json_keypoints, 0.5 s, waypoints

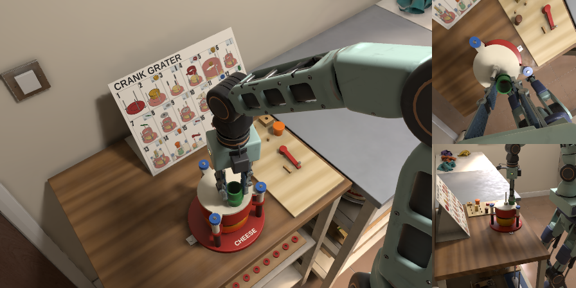R 405 -3 190, 0 0 -100, -34 -94 0, 36. Base. Camera 48 268 889, 54 -35 -77, -59 -81 -5
{"arm": {"points": [405.4, -2.8, 310.5, 414.7, 23.9, 190.5, 395.3, -29.0, 190.5]}, "base": [0.0, 0.0, 0.000]}

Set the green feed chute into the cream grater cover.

{"arm": {"points": [404.8, -2.6, 296.2, 413.2, 21.6, 176.2, 395.7, -26.4, 176.2]}, "base": [0.0, -0.1, 0.000]}
